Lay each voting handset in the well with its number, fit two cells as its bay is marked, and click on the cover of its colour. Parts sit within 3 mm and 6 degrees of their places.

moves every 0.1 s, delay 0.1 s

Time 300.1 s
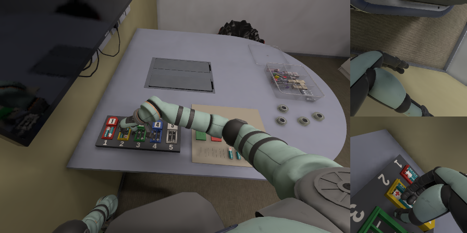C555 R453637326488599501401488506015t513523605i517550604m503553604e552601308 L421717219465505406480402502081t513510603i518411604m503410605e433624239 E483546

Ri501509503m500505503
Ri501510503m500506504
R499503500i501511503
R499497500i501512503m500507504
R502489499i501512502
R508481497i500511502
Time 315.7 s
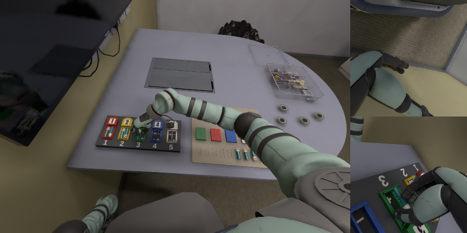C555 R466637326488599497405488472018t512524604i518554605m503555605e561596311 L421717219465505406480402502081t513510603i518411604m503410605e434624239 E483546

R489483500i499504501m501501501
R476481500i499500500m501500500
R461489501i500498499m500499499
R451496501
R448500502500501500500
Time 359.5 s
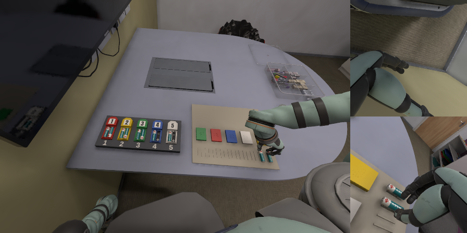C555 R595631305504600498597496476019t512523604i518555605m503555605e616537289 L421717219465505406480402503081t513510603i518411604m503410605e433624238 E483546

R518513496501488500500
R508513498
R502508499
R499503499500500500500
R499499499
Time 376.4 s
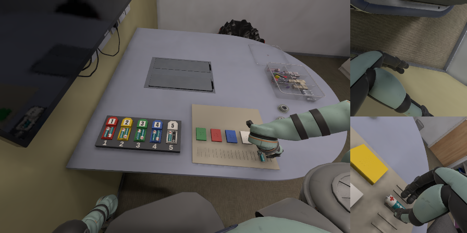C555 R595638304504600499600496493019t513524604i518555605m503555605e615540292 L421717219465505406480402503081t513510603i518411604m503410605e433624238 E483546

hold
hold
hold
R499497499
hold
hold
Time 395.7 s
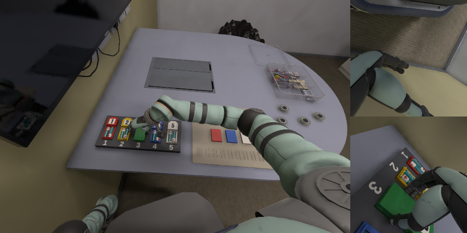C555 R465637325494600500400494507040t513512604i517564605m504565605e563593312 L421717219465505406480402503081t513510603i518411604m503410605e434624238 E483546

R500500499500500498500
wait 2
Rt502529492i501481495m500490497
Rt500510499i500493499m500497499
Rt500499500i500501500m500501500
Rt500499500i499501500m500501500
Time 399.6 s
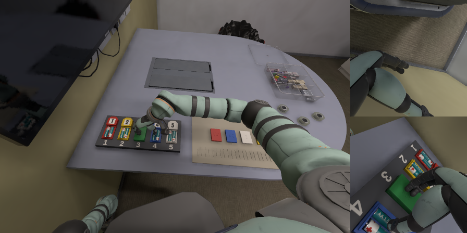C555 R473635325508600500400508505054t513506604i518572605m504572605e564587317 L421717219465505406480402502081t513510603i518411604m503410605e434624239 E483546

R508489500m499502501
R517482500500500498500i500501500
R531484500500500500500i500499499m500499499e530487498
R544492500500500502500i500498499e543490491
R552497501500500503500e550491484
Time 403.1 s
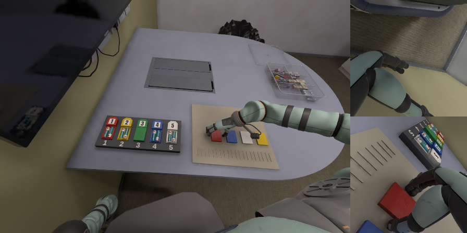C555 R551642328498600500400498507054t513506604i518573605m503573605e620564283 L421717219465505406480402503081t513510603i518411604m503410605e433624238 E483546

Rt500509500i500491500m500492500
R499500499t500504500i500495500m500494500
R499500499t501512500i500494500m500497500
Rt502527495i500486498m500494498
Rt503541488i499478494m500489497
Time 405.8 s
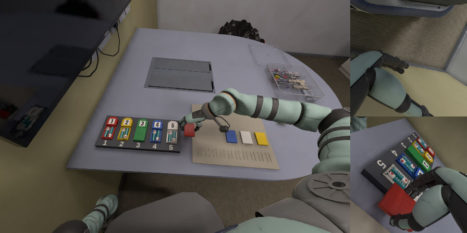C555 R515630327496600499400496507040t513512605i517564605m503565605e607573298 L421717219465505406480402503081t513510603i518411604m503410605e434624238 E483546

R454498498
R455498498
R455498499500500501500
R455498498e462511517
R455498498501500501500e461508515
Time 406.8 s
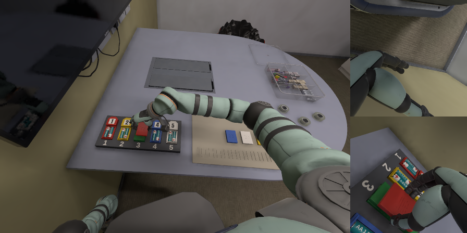C555 R466630327493600499400493507040t513512605i517564605m503565605e566587315 L421717219465505406480402503081t513510603i518411604m503410605e434624238 E483546

R456498498501500502500
R456498499
R456499499e456496498
R458501499500500501500
R462503499
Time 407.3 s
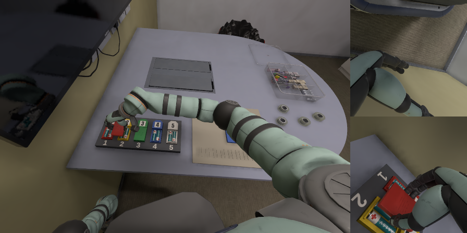C555 R441630326492600499401492506040t513512605i517564605m503565605e542588315 L421717219465505406480402503081t513510603i518411604m503410605e434624238 E483546

R474506499
R486508500501500502500
R495505500
R500501500
hold
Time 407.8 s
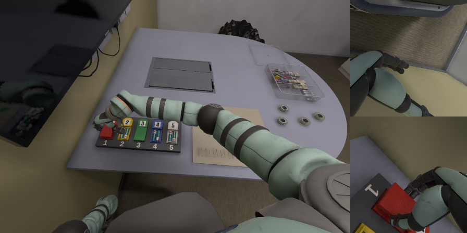C555 R430634326490600500401490506040t513512605i517564605m503565605e529588312 L421717219465505406480402503081t513510603i518411604m503410605e434624238 E483546

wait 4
R502498500
hold
hold
hold
R501501498
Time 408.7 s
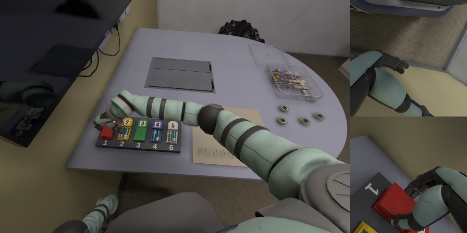C555 R431634327490599500401490506040t513512605i517564605m503565605e530588312 L421717219465505406480402503081t513510603i518411604m503410605e434624238 E483546

R500503497
R500503499
R501501501
R500501501501501500500
R498501500500501499500
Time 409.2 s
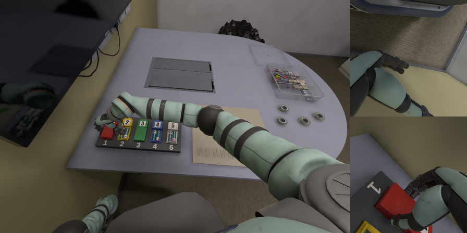C555 R431636327490599500401490506040t513512605i517564605m503565605e529589311 L421717219465505406480402503081t513510603i518411604m503410605e434624238 E483546

R498502499500500495500
R499502499500500492500t502536488
R500501499500500494500
hold
Rt503537488i500476493
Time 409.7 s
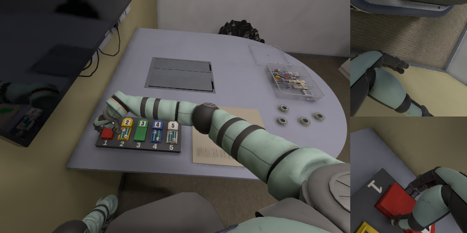C555 R430637327499600500400499507040t512512604i517564605m503565605e525586311 L421717219465505406479402503081t513510603i518411604m503410605e434624238 E483546

hold
Rt502529493i500482496m500491498
Rt500510499i500494499m500497500
R501500499t500499500i500501500m500501500
Rt500499500i500501500m500501500
Rt500499500i500502500m500502500
Rt500499500i500502500m500502500
Rt500495499i500505500m500506500
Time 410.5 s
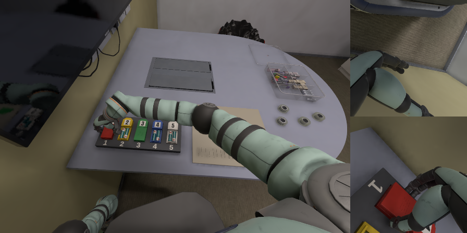C555 R430637327499600500400499507045t512509605i517567605m503567605e525586311 L421717219465505406480402503081t513510603i518411604m503410605e434624238 E483546

Rt501493499i500508500m500507500
Rt501496500i500505500m500505500
Rt501499500i500501500m500501500
hold
Rt500502500
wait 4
R501497499
R502491499500500498500
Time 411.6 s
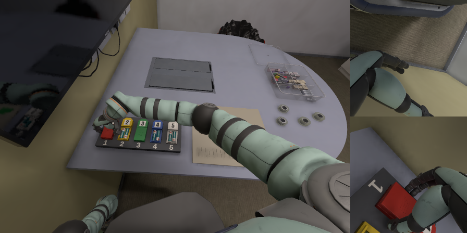C555 R430638327498600500400498507054t513506604i517572605m503573605e525586311 L421717219465505406480402503081t513510603i518411604m503410605e434624238 E483546

R503486498500500496500
R508488498500500494500
R514492498499499493500
R517495498499499494500
R517499499500500495500
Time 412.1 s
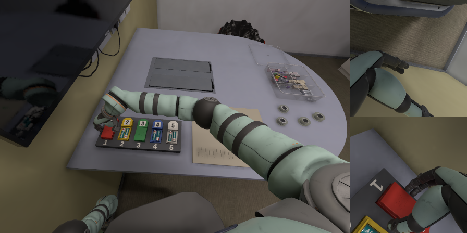C555 R433633326507600499400507506054t513506604i517572605m503573605e525582313 L421717219465505406479402503081t513510603i518411604m503410605e434624238 E483546

R512504499500500496500
R506507499
R503509499
R502512499i501500500
R502512499
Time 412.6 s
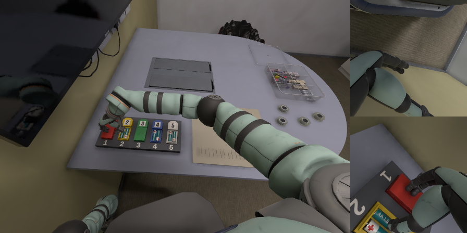C555 R438635326511599499401511506054t513506604i517572605m503573605e528582315 L421717219465505406480402502081t513510603i518411604m503410605e434624238 E483546

R502512499m501500501
Ri501501501
Ri501502501
Ri501502501
Rm501501502
R503511499i501503501
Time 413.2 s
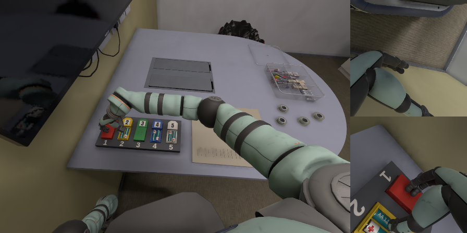C555 R437635327508600499401508506053t513506604i517571605m503572605e528583315 L421717219465505406480402502081t513510603i518411604m503410605e433624239 E483546

R503506499
R503499499i501503501
R507490498
R514482498500500498500m500499501
R528484499500500500500i500499499m499499499
R540492499500500501500i499498499
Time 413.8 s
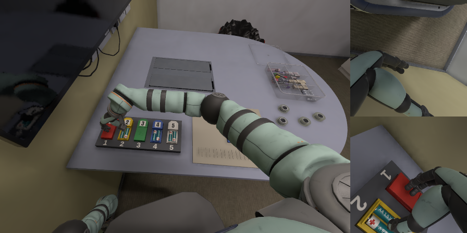C555 R441631326511599499401511506055t513506604i519574606m504573606e532581316 L421717218465505406479402503081t513510603i518411604m503410605e434624238 E483546

R548497499e548501507
R553498500500500501500e553500504
R554499500499500501500e555501499
R554499499499500501500e554500495
R554500499500500501500e554498491
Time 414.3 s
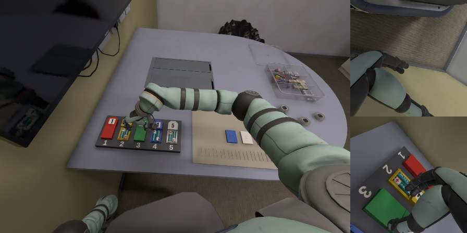C555 R466629326508600500401508506054t513506604i518572605m503572605e558581319 L421717219465505406480402503081t513510603i518411604m503410605e434624238 E483546

R554500500500500501500e553495487
R554499500499500501500e552493484
R554499500499499502500e551490481
R554499500
R554499500500500501500
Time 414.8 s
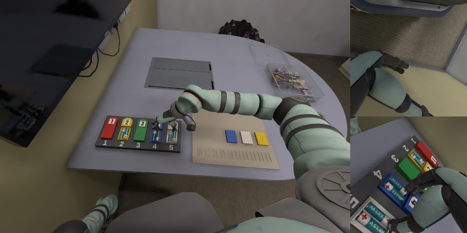C555 R496629326505600500400505506054t513506604i518572605m503572605e588578312 L421717219465505406480402503081t513510603i518411604m503410605e434624238 E483546

R554499500500501501500
R554499500500500501500
R553499499500500501500
R553499499500500502500
R553500500e525469473
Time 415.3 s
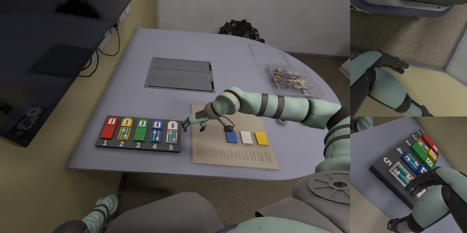C555 R525629326502600500400502506054t513506604i518572605m503572605e611567296 L421717219465505406480402503081t513510603i518411604m503410605e434624238 E483546

R553500500500500501500
R552499499500500501500
R551499499500500501500
R548500499500500501500
R542503499500500501500
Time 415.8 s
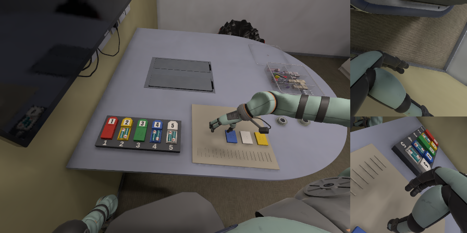C555 R554629326499600500400499506054t513506604i518572605m503572605e622550282 L421717219465505406480402503081t513510603i518411604m503410605e433624238 E483546

R530511499
R518517499500500500500
R508516499
R501512499
R499506499
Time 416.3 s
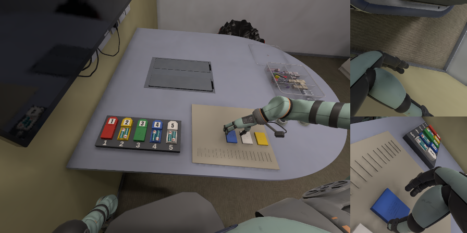C555 R568636326497600500400497506054t513506604i518572605m503572605e623550278 L421717219465505406480402503081t513510603i518411604m503410605e433624238 E483546

hold
R499498499
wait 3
R499498498
R498498498
hold
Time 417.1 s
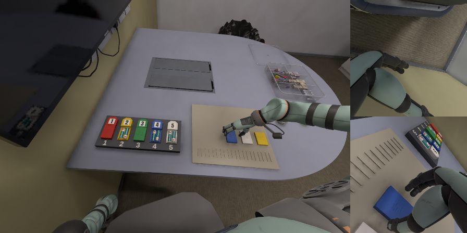C555 R568638326498600500400498506054t513506604i518572605m503572605e623551278 L421717219465505406480402503081t513510603i518411604m503410605e433624238 E483546

hold
hold
R501503500
R501508500
R500508499
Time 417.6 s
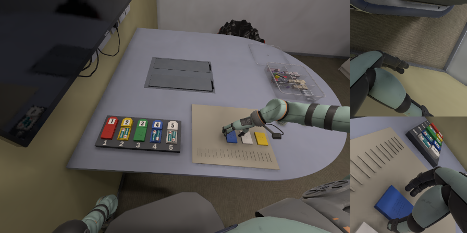C555 R568639327498600500400498506054t513506604i518572605m503572605e623552278 L421717219465505406480402503081t513510603i518411604m503410605e433624238 E483546

R500506499
R500503499
hold
hold
Rt500507500i500494500m500494500
Rt500512500i500488500m500489500
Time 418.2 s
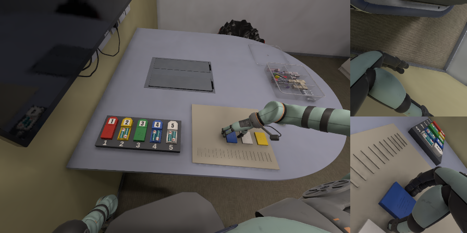C555 R568642327498600500400498506054t512506604i518572605m503572605e623555278 L421717219465505406480402503081t513510603i518411604m503410605e433624238 E483546

Rt500507500i500497500m500499500
Rt501520498i500490499m500496499
Rt503533492i500482496m500492498
Rt504540486i499475493m500487496
hold
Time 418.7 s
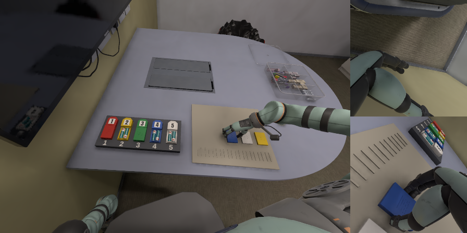C555 R569642327498600500400498506041t512512604i518565605m503566605e623555278 L421717219465505406480402503081t513510603i518411604m503410605e433624238 E483546

Rt504540485i499473492m501485496
hold
hold
hold
hold
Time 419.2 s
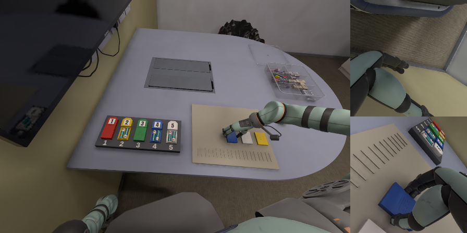C555 R568642327498600500400498507040t512513605i517565605m504566605e623555278 L421717219465505406480402503081t513510603i518411604m503410605e433624238 E483546

hold
R499498499
R499494499
R499487499
R497480499
R492475498500500501500
R482478498
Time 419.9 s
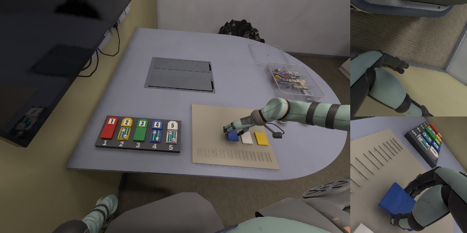C555 R567636327498600500400498507040t512513605i517565605m504566605e623551278 L421717219465505406480402503081t513510603i518411604m503410605e433624238 E483546

R470487498500500501500
R460494498
R456497498500499501500
R454498497500499502500
R453498497
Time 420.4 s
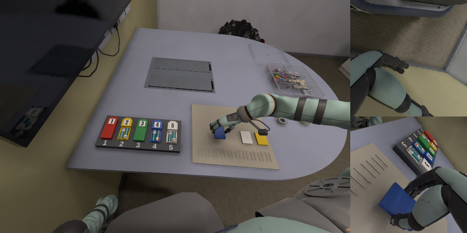C555 R549632326496600500400496506040t512513605i517565605m504566605e621553283 L421717219465505406480402503081t513510603i518411604m503410605e433624238 E483546

R453498497501500502500t504539485m500486496
R454498497
R454498496500500501500
R454498496500500501500
R455498497500500502500
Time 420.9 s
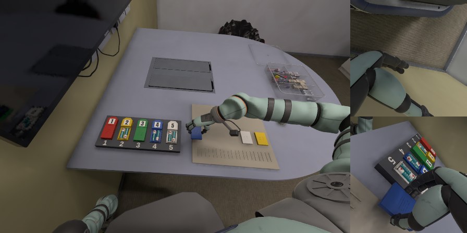C555 R523632325494600500400494505039t512513605i517565605m503566605e613566294 L421717219465505406480402503081t513510603i518411604m503410605e433624238 E483546

R454498497
R454498497
R455498497501500502500
R455500497
R456502497e463517516
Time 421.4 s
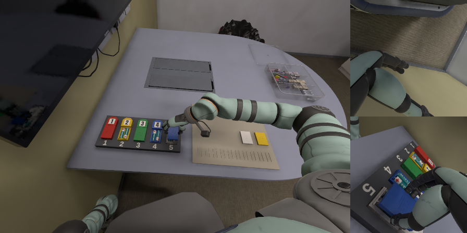C555 R498632324491600500401491505039t512513605i517565605m503566605e597579305 L421717219465505406480402503081t513510603i518411604m503410605e434624238 E483546

R462503497500500501500e467513513
R473503498e477513505
R485502498e487512500
R495500498
hold
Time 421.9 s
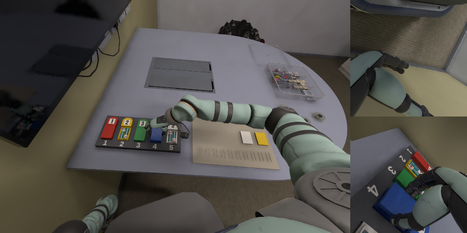C555 R483634323490600500401490505039t512513605i517565605m503566605e582587310 L421717219465505406480402503081t513510603i518411604m503410605e434624238 E483546

hold
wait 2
R500499500
hold
R501499499
hold
